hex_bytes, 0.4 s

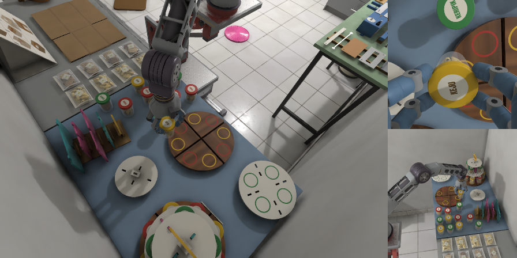R -53 614 368, 0 100 -1, 86 0 51, 41, tips 19 -28 146, 18 29 146, -18 29 146, -18 -28 146. Base. Camera 1543, 6 87 49, 100 -7 0

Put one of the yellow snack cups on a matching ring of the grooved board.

68590D905809811856CBA800800800800800800800800800800800800800800800
